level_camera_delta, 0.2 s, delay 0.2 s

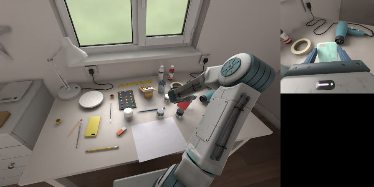R 336 576 622, 65 49 58, 67 0 -75, 69. Base. Head -11 42. Camera 1421, 0 67 74, 100 0 0

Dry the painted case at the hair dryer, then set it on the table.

R496500506500493500496 B500500500
